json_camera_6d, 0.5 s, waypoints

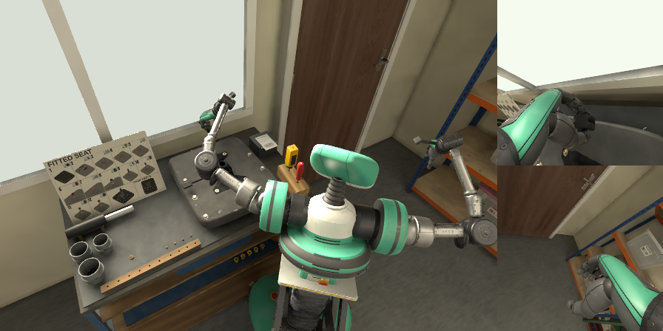R 785 -23 1330, 12 71 69, 34 -69 64, 55, tips 15 12 125, 21 82 126, 4 82 126, -13 83 122, -28 85 109. L -192 -188 1547, -2 71 70, 92 29 -26, 35, tips 15 -21 124, 24 -71 125, 7 -71 125, -9 -41 57, -21 -41 52. Base. Camera 1914, 2 -71 -71
{"right": {"position": [0.785, -0.023, 1.330], "rotation": [-0.933, -0.158, 0.323, 0.339, -0.687, 0.643], "gripper": 0.055, "thumb": [0.015, 0.012, 0.125], "index": [0.021, 0.082, 0.126], "middle": [0.004, 0.082, 0.126], "ring": [-0.013, 0.083, 0.122], "little": [-0.028, 0.085, 0.109]}, "left": {"position": [-0.192, -0.188, 1.547], "rotation": [0.389, -0.644, 0.659, 0.921, 0.285, -0.265], "gripper": 0.035, "thumb": [0.015, -0.021, 0.124], "index": [0.024, -0.071, 0.125], "middle": [0.007, -0.071, 0.125], "ring": [-0.009, -0.041, 0.057], "little": [-0.021, -0.041, 0.052]}, "base": [0.000, 0.000, 0.000]}

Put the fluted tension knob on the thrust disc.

{"right": {"position": [0.785, -0.023, 1.330], "rotation": [-0.933, -0.158, 0.324, 0.339, -0.687, 0.643], "gripper": 0.056, "thumb": [0.015, 0.012, 0.125], "index": [0.021, 0.082, 0.126], "middle": [0.004, 0.082, 0.126], "ring": [-0.012, 0.083, 0.122], "little": [-0.028, 0.085, 0.109]}, "left": {"position": [-0.176, -0.122, 1.456], "rotation": [0.659, -0.519, 0.544, 0.752, 0.473, -0.459], "gripper": 0.020, "thumb": [0.016, -0.034, 0.121], "index": [0.023, -0.065, 0.124], "middle": [0.006, -0.065, 0.123], "ring": [-0.010, -0.043, 0.056], "little": [-0.022, -0.042, 0.051]}, "base": [0.000, 0.000, 0.000]}
